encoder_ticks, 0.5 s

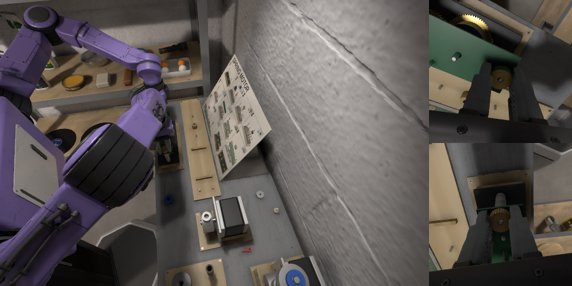R joints 123 -1 56 94 107 70 160, 423 65 115, 0 0 -100, -97 25 0, 24. L joints 124 51 47 109 82 83 -160, 483 247 114, -1 0 -100, 4 100 0, 24. Torso joints 780. Base. Camera 374 -417 721, 29 54 -79, 87 -49 -2
3446,2033,2690,3114,3269,2839,3868,24,3460,2631,2583,3283,2985,2991,229,24,780,0,0,2048

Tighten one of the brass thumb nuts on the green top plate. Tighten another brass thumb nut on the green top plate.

3445,2034,2689,3116,3268,2837,3870,35,3461,2631,2583,3284,2985,2991,229,35,780,0,0,2048
